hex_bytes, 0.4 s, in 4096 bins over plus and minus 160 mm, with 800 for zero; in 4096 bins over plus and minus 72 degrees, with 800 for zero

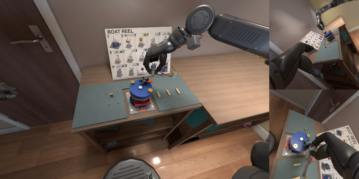R 94 273 352, 2 100 0, -97 2 24, 10, tips 15 34 124, 24 58 125, 6 60 125, -10 43 56, -22 42 51. L -406 275 147, 39 87 31, -68 50 -53, 96, tips 15 12 123, 21 -106 124, 4 -106 125, -13 -107 122, -28 -104 102. Base. Head -13 40. Camera 462, 3 76 66, 100 -4 0

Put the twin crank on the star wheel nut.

97BAFE7837FE7F85F5FFF8008008008008008008008008008008008008008008007F6809802800800800000800800800800800800800800800800800800800800800800800800800800
